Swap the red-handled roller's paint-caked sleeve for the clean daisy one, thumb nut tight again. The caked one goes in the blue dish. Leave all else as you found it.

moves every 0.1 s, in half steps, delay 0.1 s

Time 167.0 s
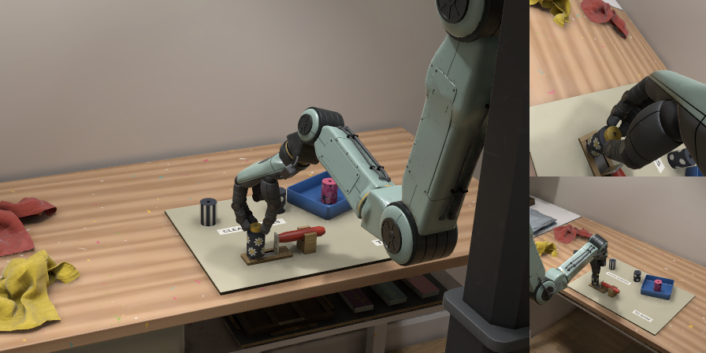C525 R502710645499600500419500559017t519537649i531575650m508573650r487551569e566664554

hold
hold
R500500500500510500500
R500500500500524500500
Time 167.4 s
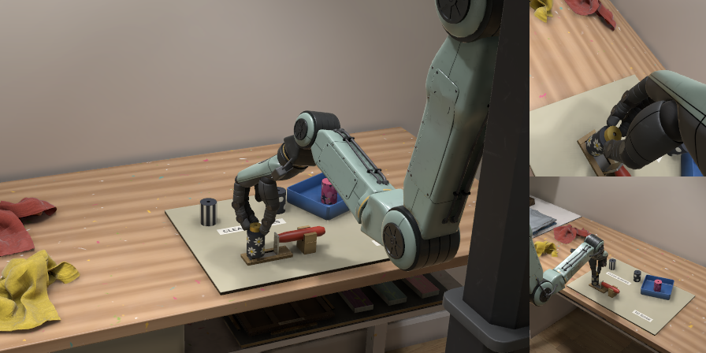C525 R502710645500600500423500564017t519537649i531575650m508573650r487551569e566664552

R500500500500538500500
R502500499500546500500
R500500500500550500500t503507498i498494498m501498499
R500500500500552500500
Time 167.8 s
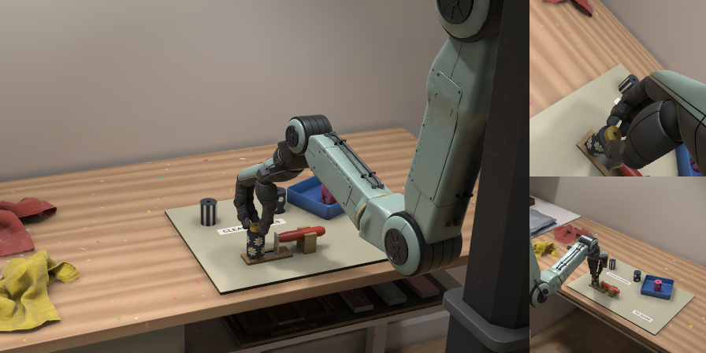C525 R502710645500600500450500586017t518537649i531575650m508573650r487551569e566665549

R500500500500552500500
R500500500502550499500
R500500500502540499500t505508498i499496499
R502500499500528500500
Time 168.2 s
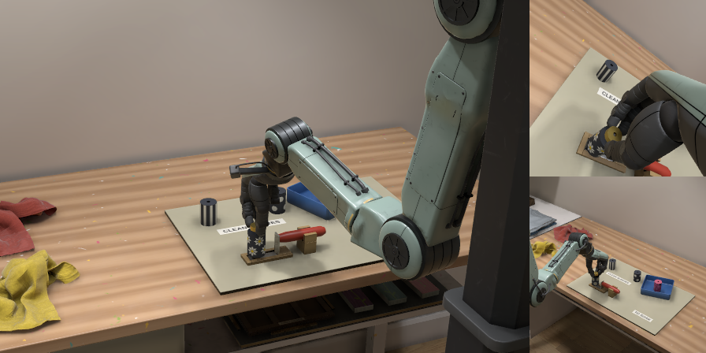C525 R502710645500600500480500598018t518537649i530574650m509574650r487551569e564665548

R502500499500514500500
hold
hold
R500500500500518500500
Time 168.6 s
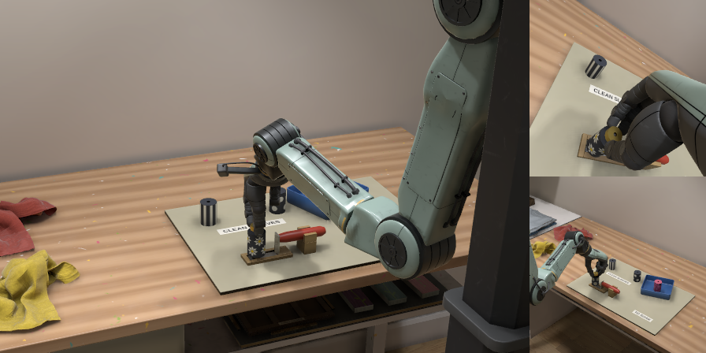C525 R502710645500600501489499599018t518537648i530574650m509574650r487551569e564665548

R500500500500536500500
R500500500500536500500
R503500500499530498500
R503500500499518498500
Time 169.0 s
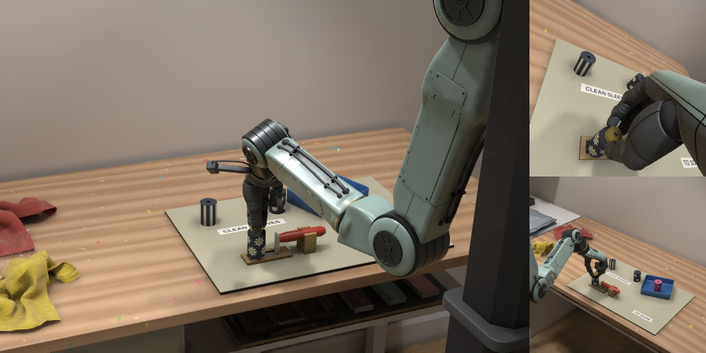C525 R502710645500600501511499599018t517537648i531575650m509574650r487551569e560664550

hold
hold
Rt504505499i499496499
Rt502502500i500499500m500499500
R500500500500498500500t500499500i500501500m500501500
